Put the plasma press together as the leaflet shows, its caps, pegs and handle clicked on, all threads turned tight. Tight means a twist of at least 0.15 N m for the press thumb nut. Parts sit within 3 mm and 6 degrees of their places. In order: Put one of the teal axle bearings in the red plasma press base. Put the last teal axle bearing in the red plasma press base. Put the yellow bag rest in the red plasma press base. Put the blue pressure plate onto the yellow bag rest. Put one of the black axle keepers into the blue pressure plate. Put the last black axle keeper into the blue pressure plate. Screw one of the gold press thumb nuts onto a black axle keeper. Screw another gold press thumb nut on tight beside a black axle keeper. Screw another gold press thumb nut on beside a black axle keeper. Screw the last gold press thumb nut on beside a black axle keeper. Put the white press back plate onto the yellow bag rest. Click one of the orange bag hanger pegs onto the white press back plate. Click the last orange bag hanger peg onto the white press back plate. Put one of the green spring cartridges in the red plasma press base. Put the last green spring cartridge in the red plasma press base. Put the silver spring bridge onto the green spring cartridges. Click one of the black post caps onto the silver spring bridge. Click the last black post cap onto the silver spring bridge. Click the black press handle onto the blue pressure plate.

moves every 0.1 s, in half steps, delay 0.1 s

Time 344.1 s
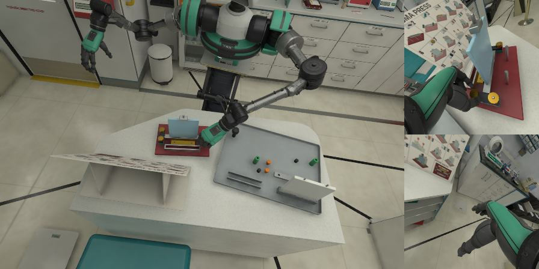C556 R394662451500600500455500411096t515488623i521606624m504606625r487607622l472604602e426670531 L513704378485598514581504558016t517476625i515434625m507457574r490460566l479461559e614634418

L502500492t496493499
L505500482t497492498e497498499
L503500476
L498498475t498491498
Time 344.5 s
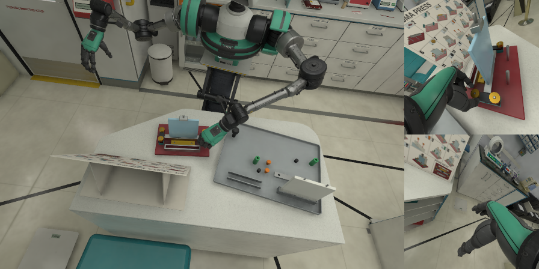C556 R394662451500600500455500411096t515488623i521606624m504606625r487607622l472604602e426670531 L513704378485598514581504558016t514477625i515434625m507457574r490460566l479461559e614634418

L509498492t500492499
L539500522t502496500
L547500534t503503501
L517498522t503505501
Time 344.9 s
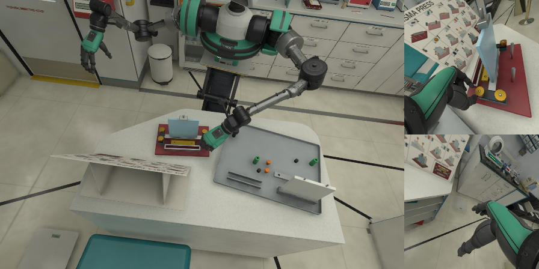C556 R393663451500600500455500411096t515488623i521606624m504606625r487607622l472604602e426670531 L515704375485598514581504558008t511468623i515434625m507457574r490460566l479461559e617634419

L488500511t502505501
L476502511
L477500520i501504499
L484500527e494488499
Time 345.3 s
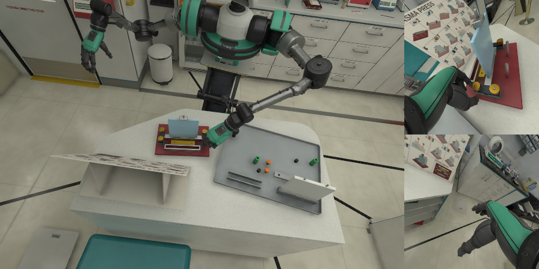C556 R394662451500600500455500411096t515488623i521606624m504606625r487607622l472604602e426670531 L518704379485598514581504558014t515473624i514430626m507457574r490460566l479461559e619633419

L493500529i501506499e497488499
L501500526i502509499e507492503
L492500510i501510499e494498499
L465500480i501510498e462506489
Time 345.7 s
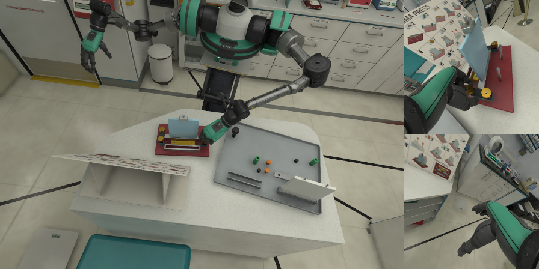C556 R393663451500600500455500411096t515488623i521606624m504606625r487607622l472604602e426670531 L515704384485598514581505558016t515473625i515428626m507457574r490460566l479461559e618631419

L457500468i501507498e453510488
L482500481i500499500e479506494
L509498489i499496501
L521498488t499496499i499496501
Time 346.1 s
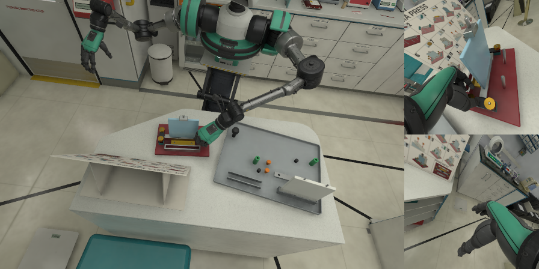C556 R394663451500600500455500411096t515488623i521606624m504606625r487607622l472604602e426670531 L510704380485598515582504558014t516476625i516438624m507457574r490460566l479461559e612633418

L522500483t496496499
L516500477i500498500
L508500473t494495498i500499500
L499498474t494493498
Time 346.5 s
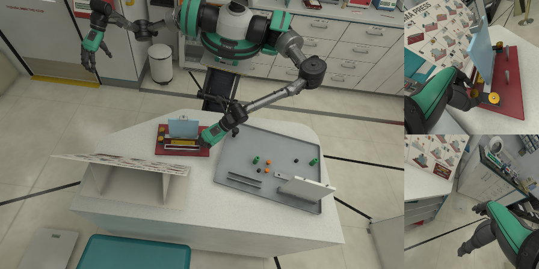C556 R394662451500600500455500411096t515488623i521606624m504606625r487607622l472604602e426670531 L513704378485598514581504558016t519477625i515434625m507457574r490460566l479461559e614634418

L508498490t497492498
L538498521t499493499
L545500535t501498500
L517500522t502502501e519490507
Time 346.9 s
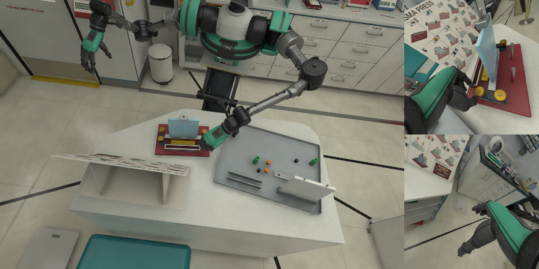C556 R393663451500600500455500411096t515488623i521606624m504606625r487607622l472604602e426670531 L515704375485598514581504558011t512471623i515434625m507457574r490460566l479461559e617634419

L489500509e488494496
L478500510t502503501e485494496
L478500517i501504500e485494496
L482500527
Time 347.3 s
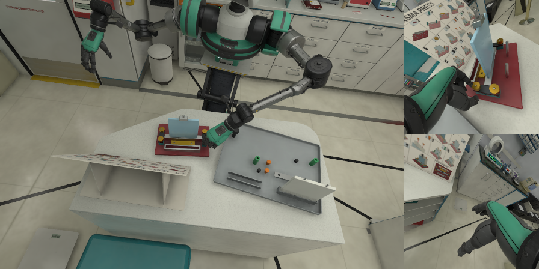C556 R394662451500600500455500411096t515488623i521606624m504606625r487607622l472604602e426670531 L518704378485598514581505558013t514472624i514430626m507457574r490460566l479461559e619632419

L491500530i501506499
L502502528i501508499
L492502510i501509498
L465500480i501510498
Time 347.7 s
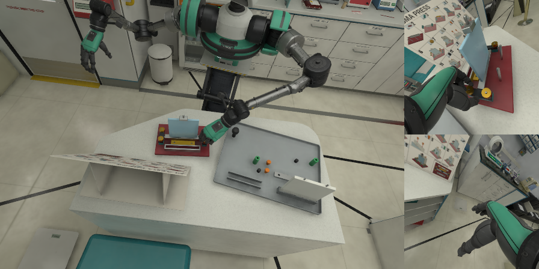C556 R393663451500600500455500411096t515488623i521606624m504606625r487607622l472604602e426670531 L515704384485598514581505558015t515473625i515429626m507457574r490460566l479461559e618631419

L457500468
L482500481i500499501
L511498491i499496501
L522498490t498496499
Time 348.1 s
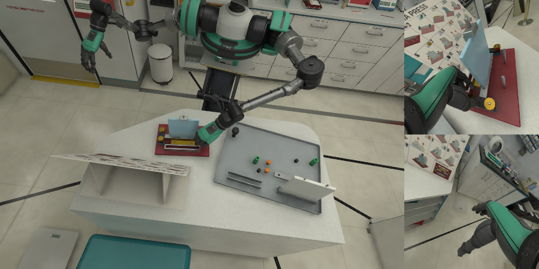C556 R393663451500600500455500411096t515488623i521606624m504606625r487607622l472604602e426670531 L510704380485598515581504558014t517476625i516437625m507457574r490460566l479461559e612633418

L522500483i500498500
L516500477t495497499
L507500474t494495499i500499500
L499500474
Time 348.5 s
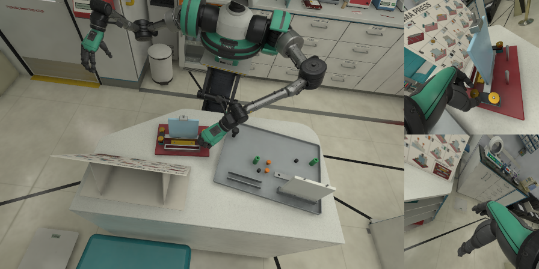C556 R394662451500600500455500411096t515488623i521606624m504606625r487607622l472604602e426670531 L513704378485598514581504558016t519477625i515434625m507457574r490460566l479461559e614634418

L508498490t496492498e503496501
L537498519t499492498e538486511
L544500533t501498500e552486516
L517500522t503502501
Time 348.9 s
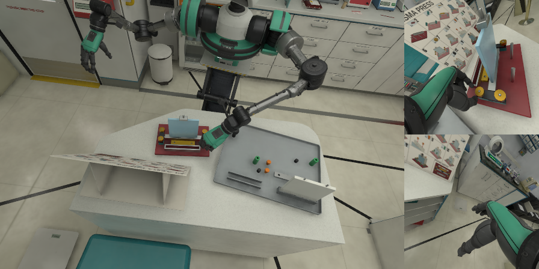C556 R393663451500600500455500411096t515488623i521606624m504606625r487607622l472604602e426670531 L515704375485598514581504558011t512471624i515433625m507457574r490460566l479461559e617633419

L489498509t503503501
L479500512i501504499
L479500519
L483500526t500501500i501505499
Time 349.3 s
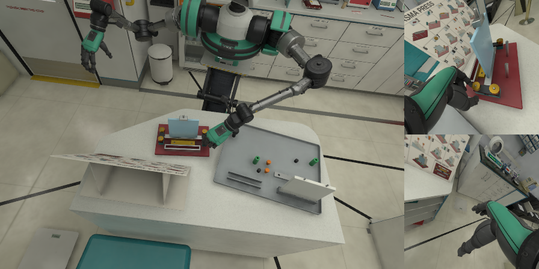C556 R394662451500600500455500411096t515488623i521606624m504606625r487607622l472604602e426670531 L519704378485598514581504558013t515472624i514430626m507457574r490460566l479461559e619633419

L491500530i501507499
L500500529i502509499
L492500510i502510499
L464500478i501510498
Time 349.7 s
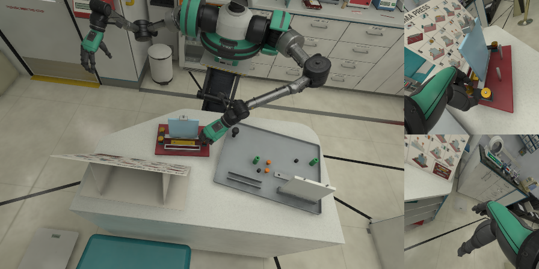C556 R393663451500600500455500411096t515488623i521606624m504606625r487607622l472604602e426670531 L515704384485598514581505558015t515473624i515429626m507457574r490460566l479461559e618632419

L457500468
L482500481i499499500e481498496
L511500491i499496501
L522500490i499495501
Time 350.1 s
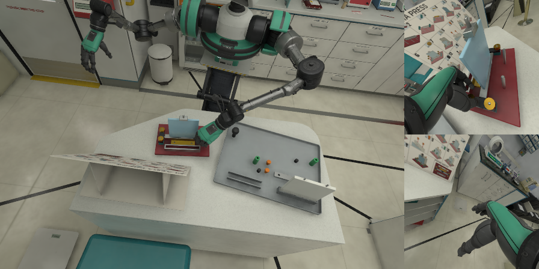C556 R393663451500600500455500411096t515488623i521606624m504606625r487607622l472604602e426670531 L510704380485598515581504558014t517476625i516438624m507457574r490460566l479461559e612633418

L522500483t496496500
L515498476
L508498473t495495499
L499500474t494493498
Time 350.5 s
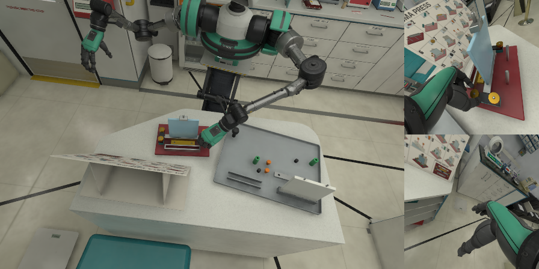C556 R394662451500600500455500411096t515488623i521606624m504606625r487607622l472604602e426670531 L513704377485598514581504558018t518478626i515433625m507457574r490460566l479461559e614633418

L509500492t496491498
L538500521t499492498
L544498533t502497499
L517498522t503502500
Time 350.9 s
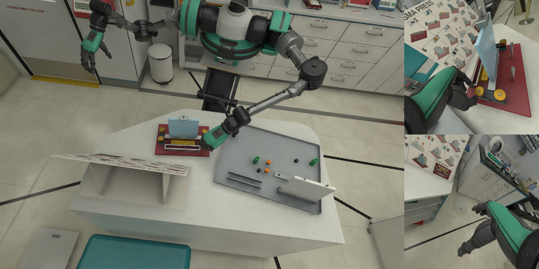C556 R393663451500600500455500411096t515488623i521606624m504606625r487607622l472604602e426670531 L517705376485598514581504558010t512470624i515433625m507457574r490460566l479461559e617634419

L489500509t502504501
L478502510i501504499
L479500519t501502501i501504500e485490496
L483500526i501505499
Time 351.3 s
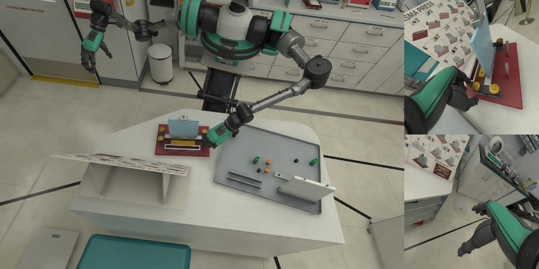C556 R394662451500600500455500411096t515488623i521606624m504606625r487607622l472604602e426670531 L518704379485598514581504558014t514472624i514430626m507457574r490460566l479461559e619633419

L491500530i501507499
L502500528i502509499
L492500510
L464500478i501510499
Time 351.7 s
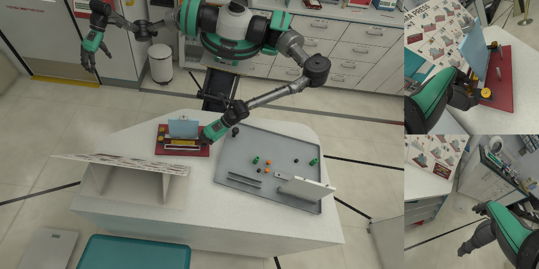C556 R393663451500600500455500411096t515488623i521606624m504606625r487607622l472604602e426670531 L515704383485598514581505558016t515473625i514429626m507457574r490460566l479461559e618631419

L457500468i500506499
L485500481i499498500
L511498491i499496500
L521498488t497496499i499496500
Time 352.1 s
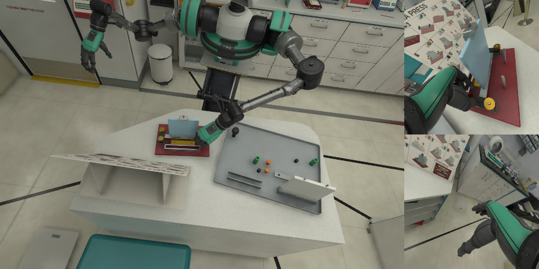C556 R393663451500600500455500411096t515488623i521606624m504606625r487607622l472604602e426670531 L510705380485598515581504558014t517476625i516438625m507457574r490460566l479461559e612633418

L520498487
Lt495496499
Lt495495499
Lt495494498
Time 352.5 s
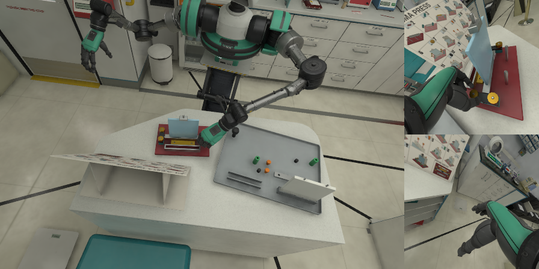C556 R394662451500600500455500411096t515488623i521606624m504606625r487607622l472604602e426670531 L513704379485598514581504558016t517476625i515434625m507457574r490460566l479461559e614634418

L501500497t495493498
L502500496
L504500488t496492498
L506498479
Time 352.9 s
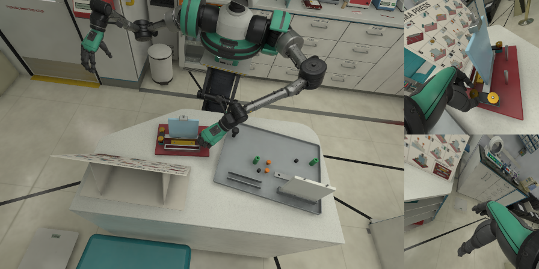C556 R394662451500600500455500411096t515488623i521606624m504606625r487607622l472604602e426670531 L513704378485598514581504558016t515476624i515434625m507457574r490460566l479461559e614634418

L501498476t497491498e492500498
L499498477
L518500502t501493499
L547502531t502497500
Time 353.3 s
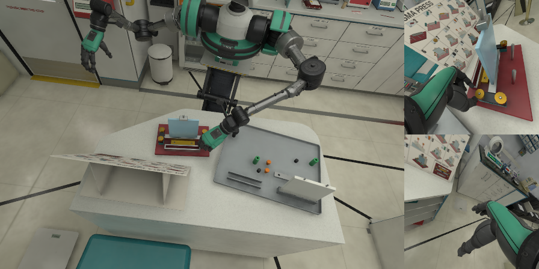C556 R394662451500600500455500411096t515488623i521606624m504606625r487607622l472604602e426670531 L514704375485598514581504558012t511472623i515434625m507457574r490460566l479461559e613634418

L537498530t503503501
L503498515t503506501
L482500509t502505501
L476500514i501502500
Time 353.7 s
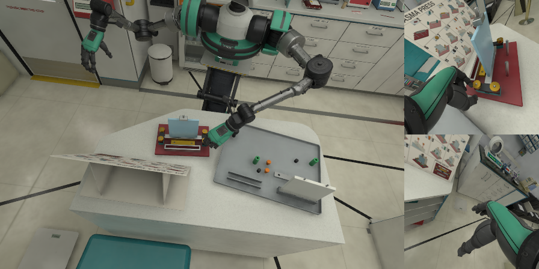C556 R394662451500600500455500411096t515488623i521606624m504606625r487607622l472604602e426670531 L520704378485598513581505558011t514470623i514431625m507457574r490460566l479461559e620633420

L476500526
L482500531t500503501i501501500
L492498532t500503500i501503499e497488499
L502498525i501504499
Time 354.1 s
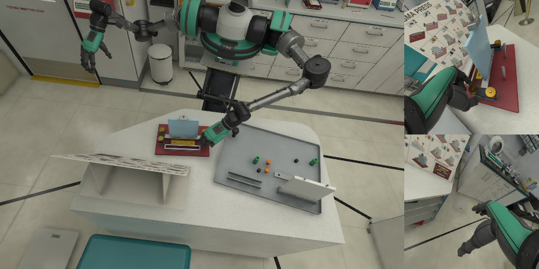C556 R393663451500600500455500411096t515488623i521606624m504606625r487607622l472604602e426670531 L516705381485598514581504558016t515474624i515428626m507457574r490460566l479461559e618632419

L497500509i501505499
L483500489
L485500481i500503499
L497500478i499500500
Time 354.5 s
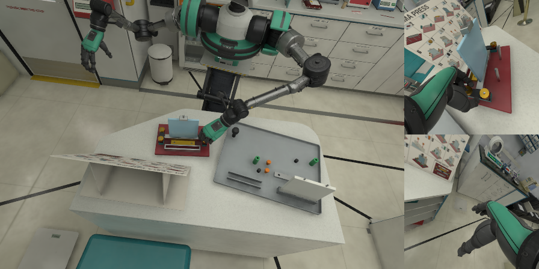C556 R394662451500600500455500411096t515488623i521606624m504606625r487607622l472604602e426670531 L514704384485598514581504558017t515476624i516431625m507457574r490460566l479461559e616631419

L505498482i499498500
L508498487
L507498493
hold
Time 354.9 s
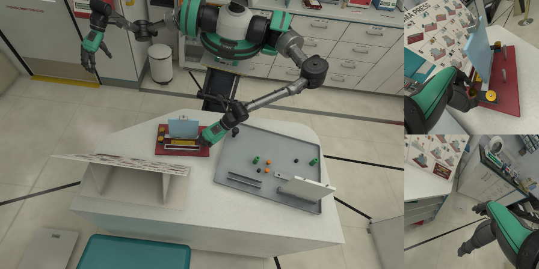C556 R393662451500600500455500411096t515488623i521606624m504606625r487607622l472604602e426670531 L514704379485598514581504558017t515476624i515431625m507457574r490460566l479461559e616633418

hold
hold
hold
L499500498
L499500498500502500500t500498500i500502500
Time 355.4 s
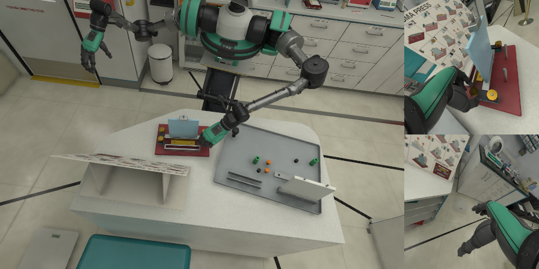C556 R393662451500600500455500411096t515488623i521606624m504606625r487607622l472604602e426670531 L515704379485598514581504558017t515476624i515430625m507457574r490460566l479461559e616633419

Lt500496500i500507500
L500502500
Lt500496500i500504500
Lt500497500i500499500
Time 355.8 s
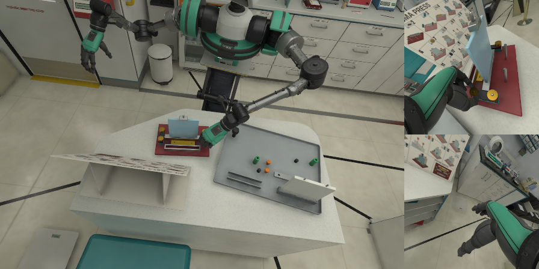C556 R393662451500600500455500411096t515488623i521606624m504606625r487607622l472604602e426670531 L514705379485598514582504557011t515472624i515435625m507457574r490460566l479461559e616633418

Lt500501500i500501500
Lt501489497i502513496m500500498r500499499l500500499
Lt502477492i504524491m500500497r500500497l501500498
Lt504470488i506530486m500500497l501500497
Lm500500497r500500497
L502498499500502500500t504471488m500500497r500500497l501500497
L502498499500512500500m500500497r500500497
